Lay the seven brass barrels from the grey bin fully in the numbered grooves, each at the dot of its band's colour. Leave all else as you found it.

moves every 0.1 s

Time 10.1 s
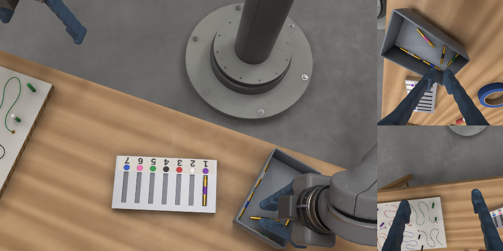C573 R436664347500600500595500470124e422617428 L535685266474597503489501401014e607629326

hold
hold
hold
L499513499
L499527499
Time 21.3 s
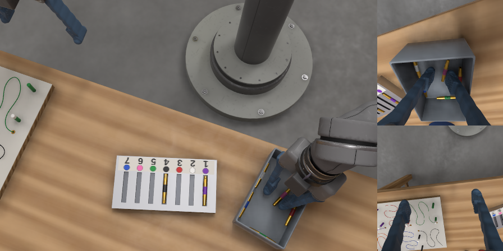C573 R436664347500600500595500470124e422617428 L544701276481597482569500428023e627643331

hold
hold
hold
L500502500
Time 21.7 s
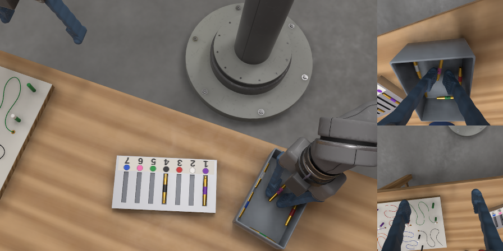C573 R436664347500600500595500470124e422617428 L544701276481597482569500428012e627643331

L500504500
L500505500
hold
hold
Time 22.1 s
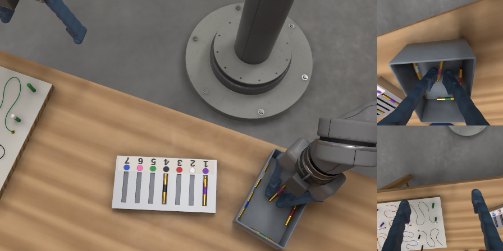C573 R436664347500600500595500470124e422617428 L544702276481597482569500428012e627643332

hold
L500503500500500500495
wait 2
L500503500500500500504
hold
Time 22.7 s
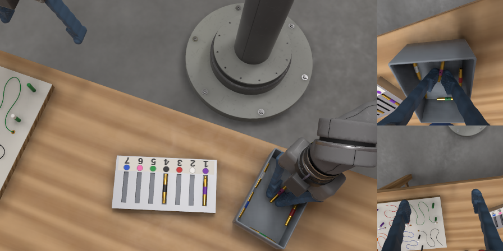C573 R436664347500600500595500470124e422617428 L544702276481597482569500428006e627644332

L500502500500500500508
hold
hold
hold
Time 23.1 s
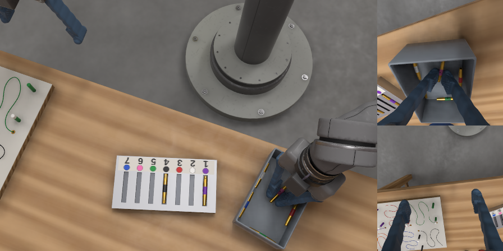C573 R436664347500600500595500470124e422617428 L544702276481597482569500428006e627644332

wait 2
L500490499
L498476498
L490456497500498501500
L480446497499495502500
